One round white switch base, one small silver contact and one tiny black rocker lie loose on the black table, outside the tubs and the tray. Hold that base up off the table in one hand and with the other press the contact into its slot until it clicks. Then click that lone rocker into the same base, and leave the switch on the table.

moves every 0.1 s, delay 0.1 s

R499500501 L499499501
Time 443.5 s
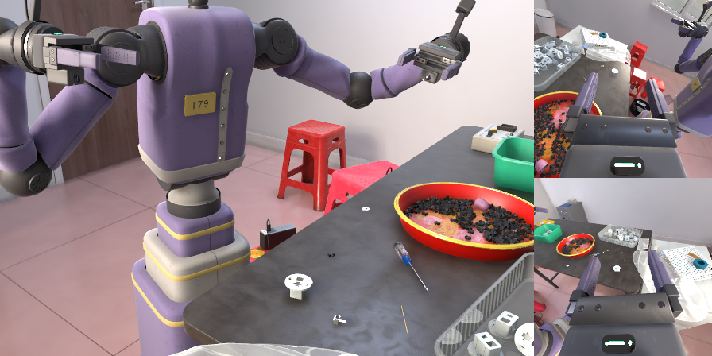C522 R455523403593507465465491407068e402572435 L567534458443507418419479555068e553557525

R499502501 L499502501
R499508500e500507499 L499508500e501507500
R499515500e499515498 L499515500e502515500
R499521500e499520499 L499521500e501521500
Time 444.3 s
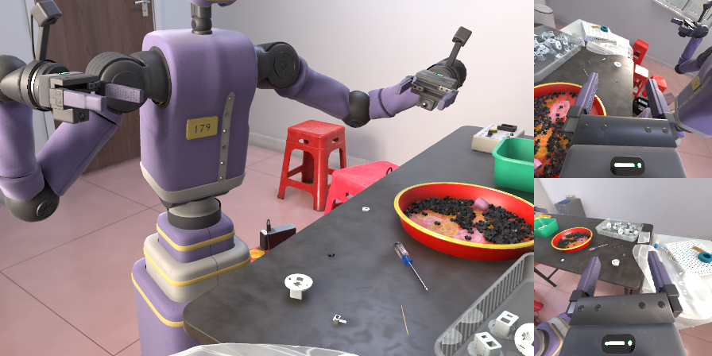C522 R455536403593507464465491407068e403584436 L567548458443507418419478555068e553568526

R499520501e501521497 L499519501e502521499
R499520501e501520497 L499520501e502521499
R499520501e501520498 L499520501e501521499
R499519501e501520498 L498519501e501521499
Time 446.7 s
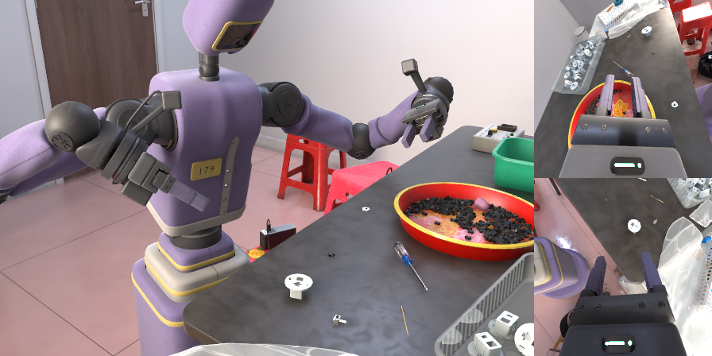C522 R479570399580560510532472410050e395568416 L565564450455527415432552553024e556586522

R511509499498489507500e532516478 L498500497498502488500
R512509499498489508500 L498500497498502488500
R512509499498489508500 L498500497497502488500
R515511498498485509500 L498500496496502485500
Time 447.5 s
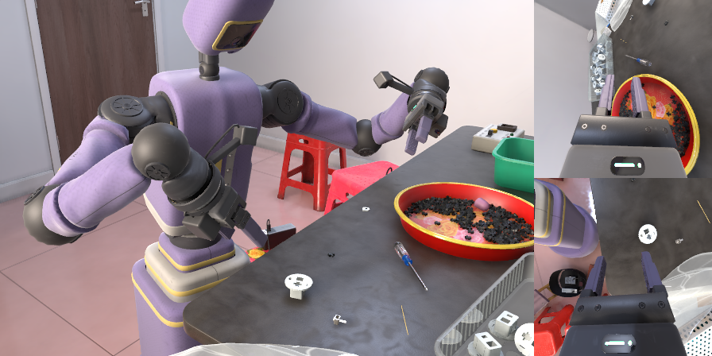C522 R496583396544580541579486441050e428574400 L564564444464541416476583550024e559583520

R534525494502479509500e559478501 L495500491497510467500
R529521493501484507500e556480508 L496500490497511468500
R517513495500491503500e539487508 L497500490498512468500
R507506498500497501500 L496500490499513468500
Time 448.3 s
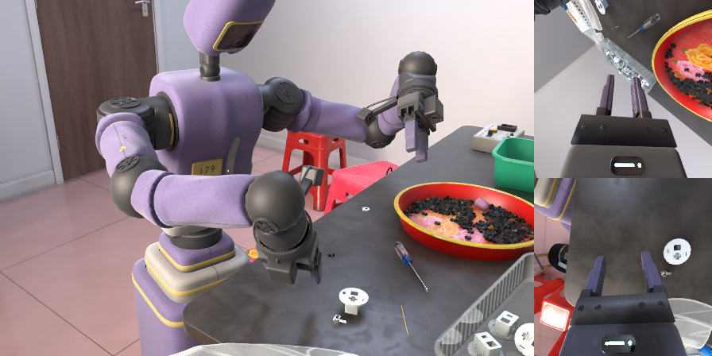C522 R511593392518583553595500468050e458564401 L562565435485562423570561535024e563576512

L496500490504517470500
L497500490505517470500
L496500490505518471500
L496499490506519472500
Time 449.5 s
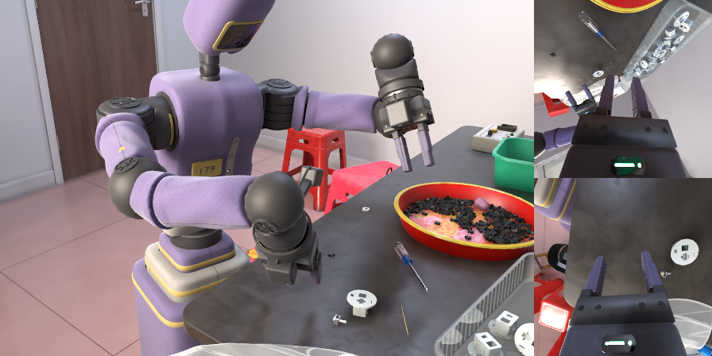C522 R511594392518583553595500468050e457564401 L559566421518583447573453451024e564562488

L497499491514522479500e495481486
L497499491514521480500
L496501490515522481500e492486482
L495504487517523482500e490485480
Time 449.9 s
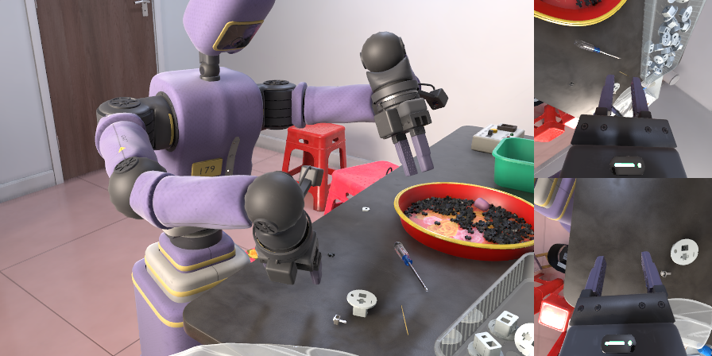C522 R511594392518583553595500468050e457564401 L558566416529586458535449421024e562554482

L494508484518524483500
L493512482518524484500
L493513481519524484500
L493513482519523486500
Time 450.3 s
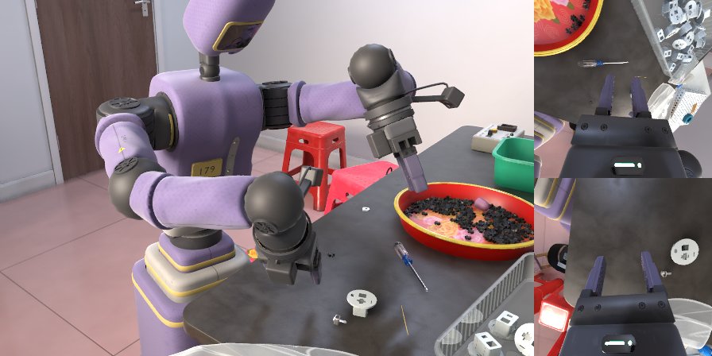C522 R511594392518583553595500468050e457564401 L555570409538587470492471405024e557549473

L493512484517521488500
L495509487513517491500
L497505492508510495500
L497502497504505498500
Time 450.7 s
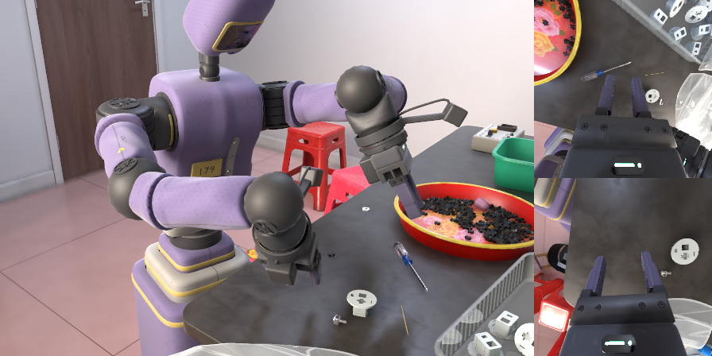C522 R511594392518583553595500468050e457564401 L553575402546586479462497407024e550548464

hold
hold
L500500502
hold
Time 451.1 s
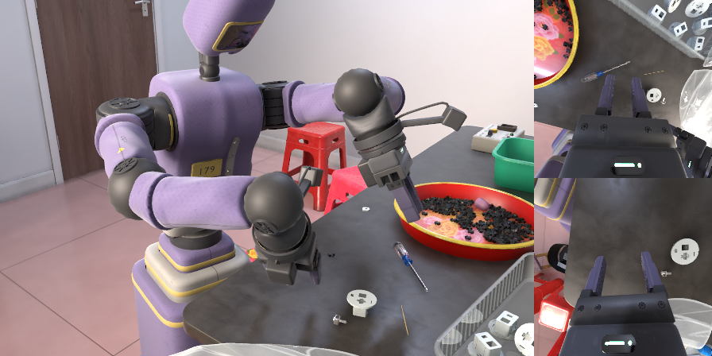C522 R511594392518583553595500468050e457564401 L553575401546586480460500408024e549548462

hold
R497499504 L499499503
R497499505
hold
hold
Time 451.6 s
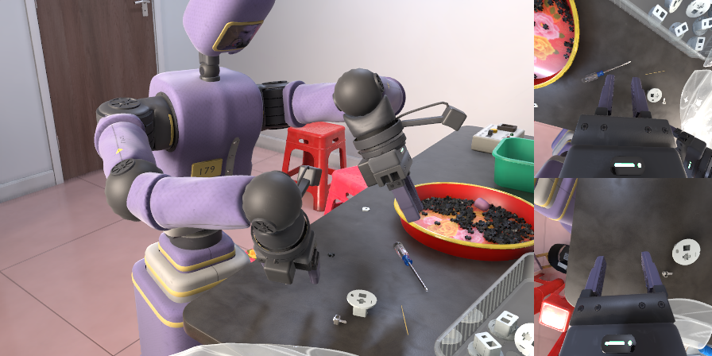C522 R510594393518583553595500468050e456564400 L553575401546586480460500408024e549548463

R501499501500502500500 L500497503500499500526
R504499500499505501500 L502491505500498499500
R512498497498512502500 L507478510500496498500e498485504
R521497493497520502500 L511465515500493498500e496474507
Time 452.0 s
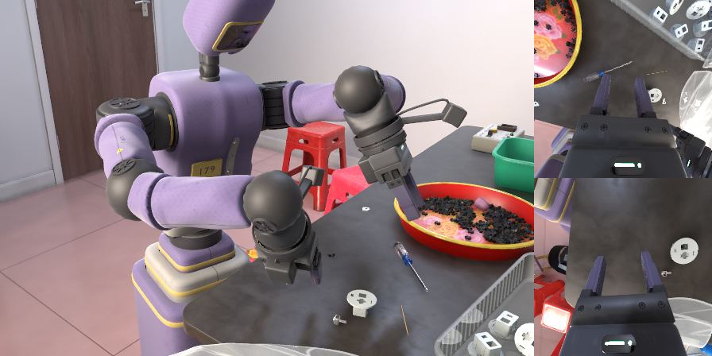C522 R511593392519583552594500465050e457564401 L553574402547586480461500408041e549547463

R528497489496526502500 L514459519499491497500e494467510
R530497488496529502500 L515463520499491496500e494470512
R529497489497529501500 L513485518499492497500e500484512
R524497490498525500500 L510508515499494498500e507500510
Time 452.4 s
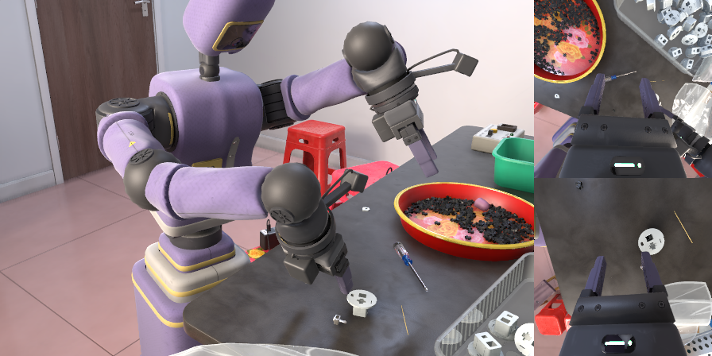C522 R523593387533586539575501434050e463561403 L559558409553584485473500404050e548534469

R515498494499516499500 L507514509e507506505
R507499498499508499500 L503510505
hold
hold
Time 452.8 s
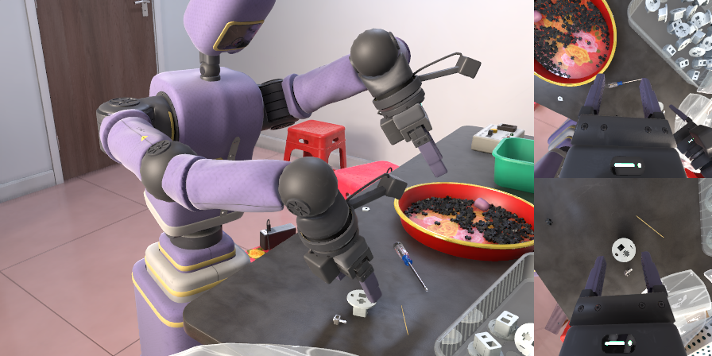C522 R531592383541587528556500417050e467559405 L563562413555583487478500403050e551534473

R497499503500501500500
L499500501
hold
hold
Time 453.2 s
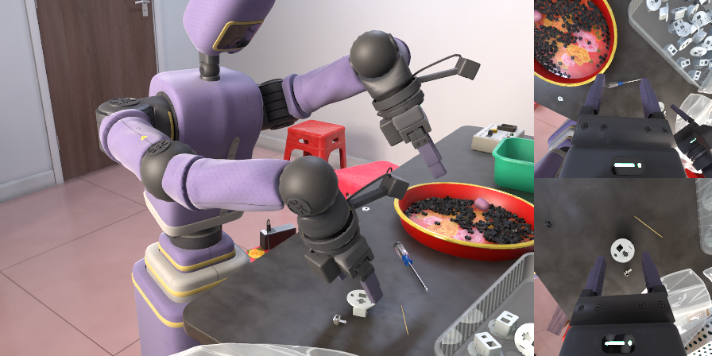C522 R531592383541587527555500416050e467559405 L563562413555583488478500403050e551534473

hold
L498499501
hold
hold
L499499501
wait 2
R499502503
R500505504
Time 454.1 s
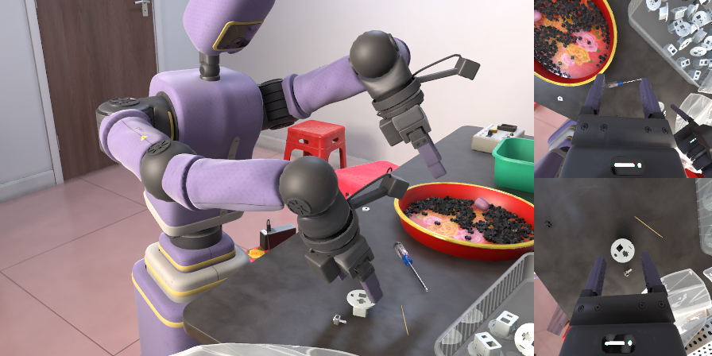C522 R531592383541587527555500416050e467559405 L563562413555583488478500403050e551534472

R500509505 L499499501
R500512505500500499500
R500512504
R498511504
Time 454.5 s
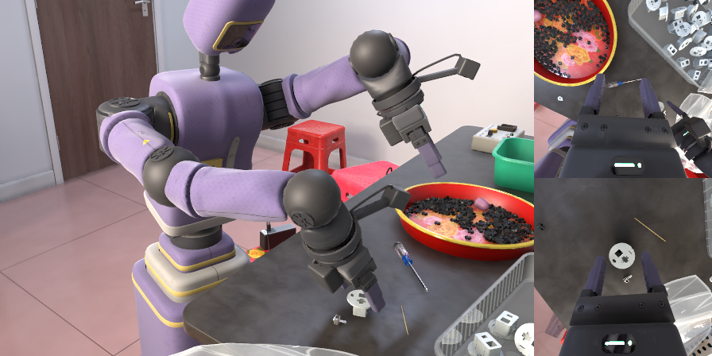C522 R532597384542586528555500417050e468561405 L563562413555583488478500403050e551534472

R497507503
R497504503
R498501503
hold
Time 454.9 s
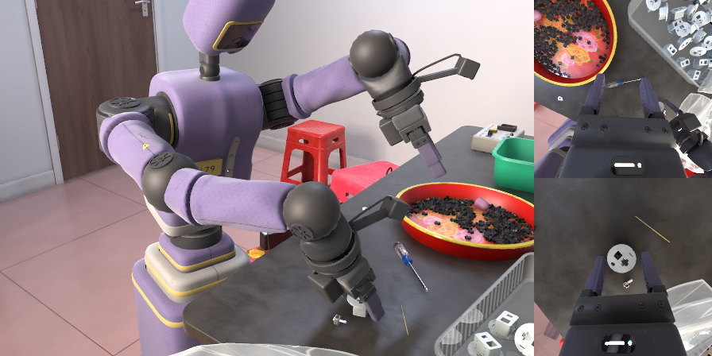C522 R533600384542586528555500417050e467564405 L563562413555583487478500403050e551534472

hold
R497499503500500500486
hold
hold
hold
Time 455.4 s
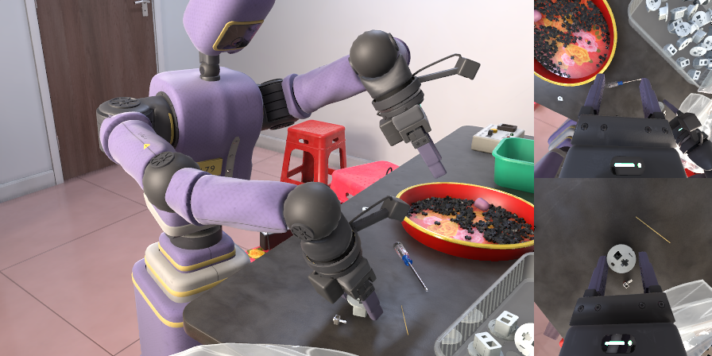C522 R533600384542586528555500417039e468563405 L563562413555583488478500403050e551534472

R497499503500500500495
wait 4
R496499503
hold
hold
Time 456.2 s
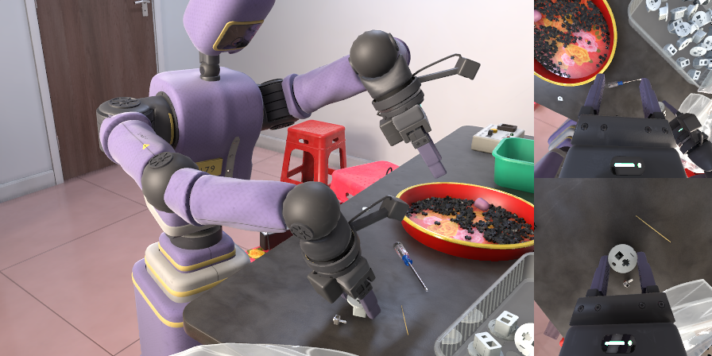C522 R532600384542587528555500417038e467564405 L563562413555583488478500403050e551534472

hold
R498493504500501500500
R498487505500504500500
R498486510499514500500
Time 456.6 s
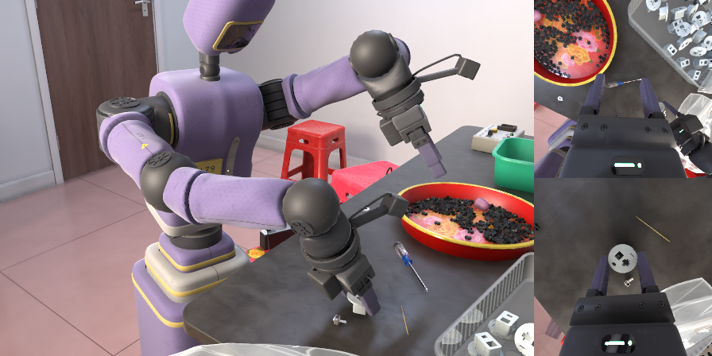C522 R532598384542587527554500416038e467563405 L563562413555583488478500403050e551534472

R497487515499523500500
R496489521500532500500
R497494526501541500500
R498498529501547500500
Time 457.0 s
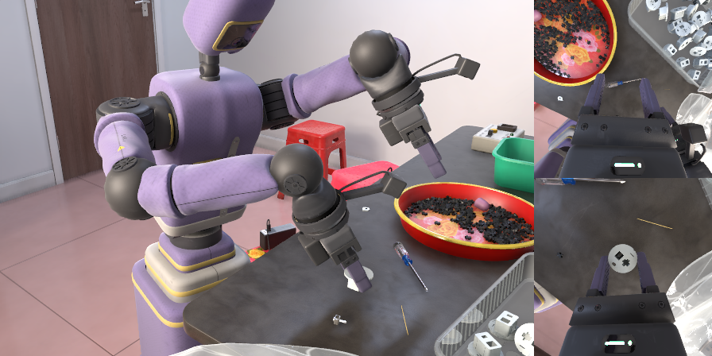C522 R532593391548587507517499401038e456564400 L563562413555583488478500403050e551534472

R498499530501549500500
R498501529501547499500
R498505527500546499500e528503510
R499510522500538500500
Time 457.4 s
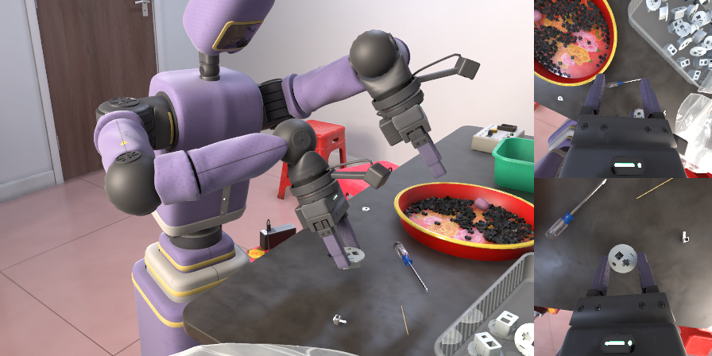C522 R531593403543587474448500415038e456562400 L563562413555583488478500403050e551534472

R499515515500526500500
R498514509500514499500
R498509504
R499504501501501500512
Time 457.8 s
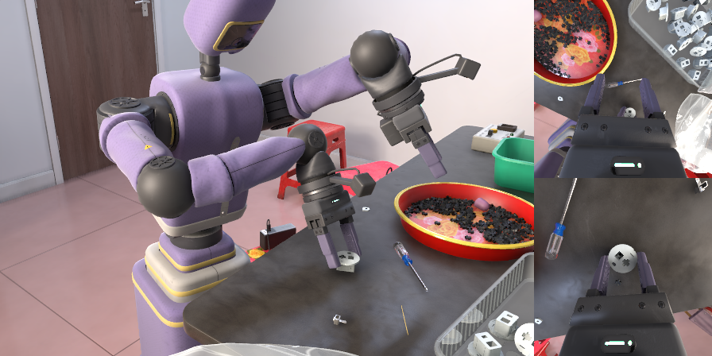C522 R531599409532586461423500437038e465565404 L563562413555583488478500403050e551534472

hold
hold
hold
R498499501
hold
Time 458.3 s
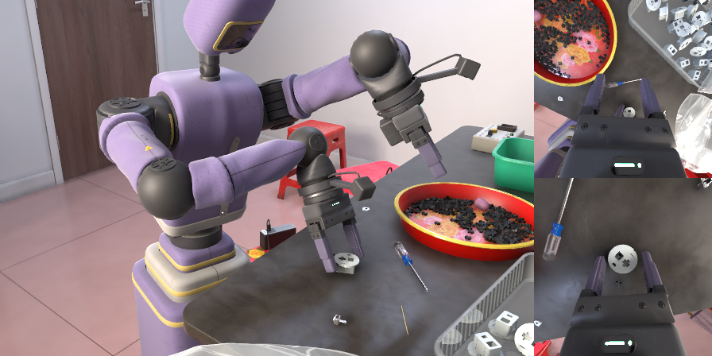C522 R531600409532587461422500437050e466566404 L563562413555583488478500403050e551534472

hold
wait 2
R499499500
R500499499
R500499499
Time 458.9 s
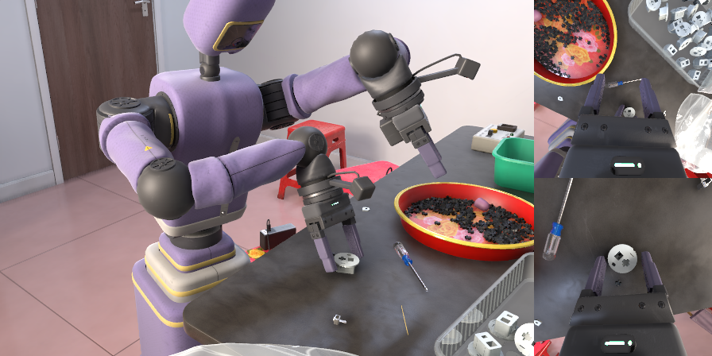C522 R531600409532587461422500437050e466566404 L563562413555583487478500403050e551534472

hold
hold
R499498500
R499495500500500500474
R497489497500498500500
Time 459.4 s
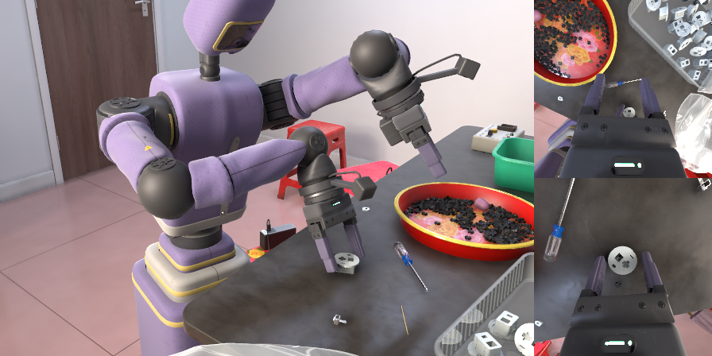C522 R532599408532587461422500437050e466566404 L563562413555583487478500403050e551534472

R495485491500495500500 L498500501
R490488478500490500500 L495502500
R486493467500485501500 L491506500
R483496461500482500500 L482514499
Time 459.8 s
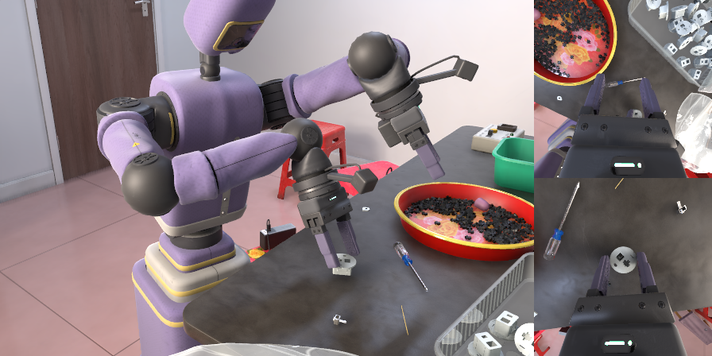C522 R529595401535587465430500428038e461563402 L562563413555583487478500403050e551534472

R482498460500481500500 L473522498
R483499461500481499500 L466529496500499500500
R485499465499483499500 L462534496
R490499477499489499500 L460536496e486508479
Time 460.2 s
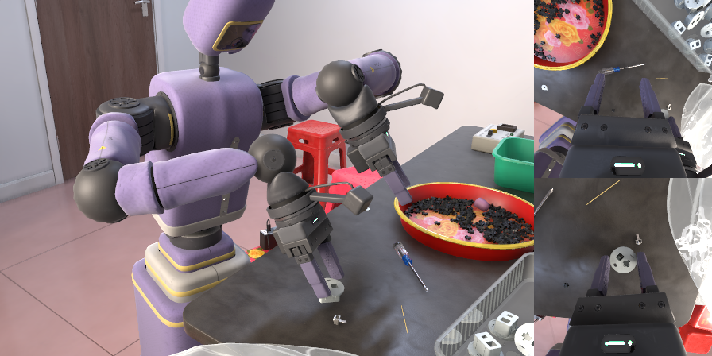C522 R522594384544587477453501412038e447564398 L550574411555583488478500402050e550537468

R495499490499494500500 L460535496e483506479
R498499498 L464531497e483510479
L470526497
L481517499
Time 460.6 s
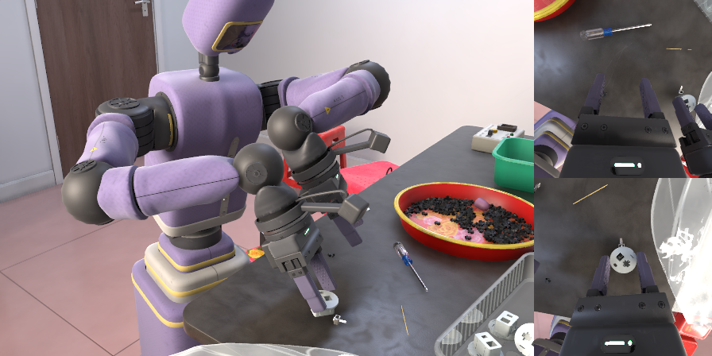C522 R520594379546587480460500408038e443564398 L533588409555582488478500402050e543541459

L490509500
L496503501
hold
hold
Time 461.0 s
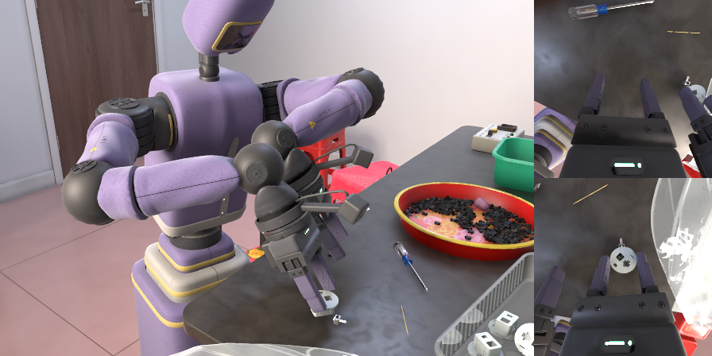C522 R520594379546587480460500408038e443564398 L529592409555583488478500402050e540543456

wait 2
R500499502 L501499502
hold
R500499502 L501499502
R500499502
hold
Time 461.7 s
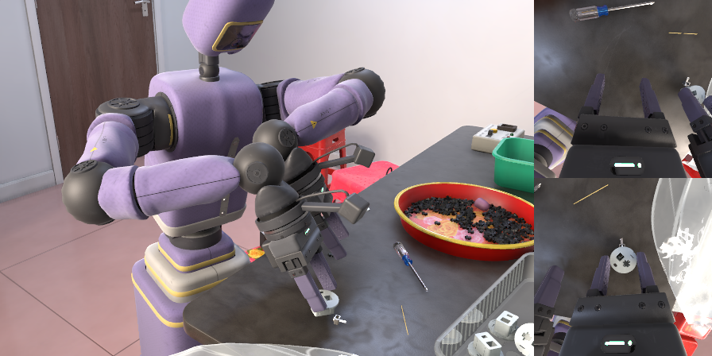C522 R520594379546587480460500408038e443564398 L530592409555583488478500402050e540543456

hold
R498499500 L499499501499498501500
R494499498 L499499500497495503500
R484499491 L498498499492488506500
R474499484 L497497497488480509500
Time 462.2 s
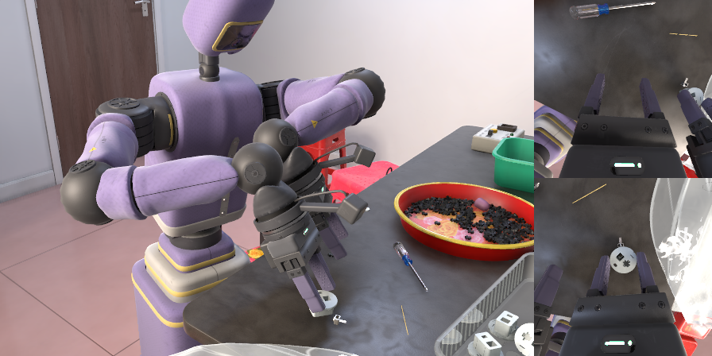C522 R519594378546587480460500408038e442564398 L530592408554584488482498402050e540543456

R464500478 L496497496486475512500
R460500474 L496497496485472513500
R463499476 L496496496486471513500
R469499481 L497496495487470513500e501504500
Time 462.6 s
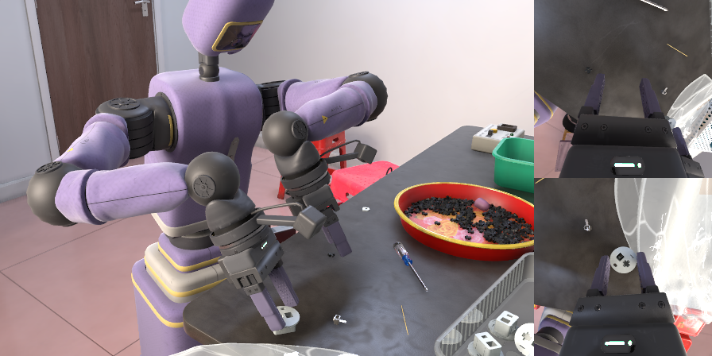C522 R504594369546586480460500408038e431565398 L528591406543589488519478404050e542545457

R481499489 L497497495488470513500e501502501
R491499496 L496496496489470514500
R497499499 L496496496490469514500
L496496496492469513500
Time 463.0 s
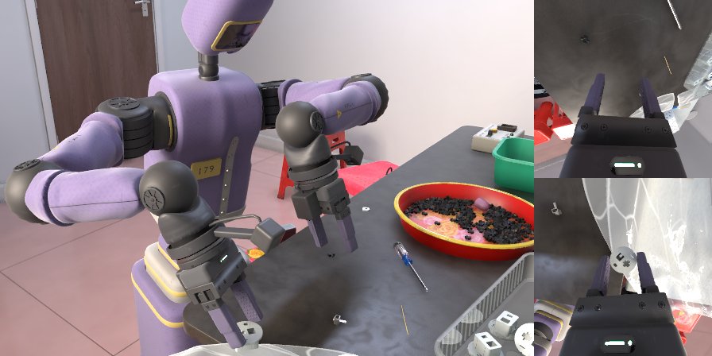C522 R495594363546586480460500408038e425564399 L526589404529595488564472429050e543546457

L496496496493469513500
L496496496494468513500
L496496496495468513500
L495496496496468513500
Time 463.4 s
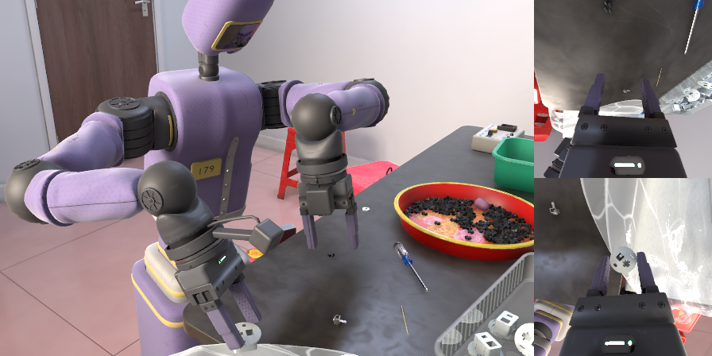C522 R495594362546587480460500408038e425564399 L525588401515598489594482471050e543548457

L495496496498469513500e496500497
L496496496499470513500
R500499502 L497495496500470512500
L496495496501469512500
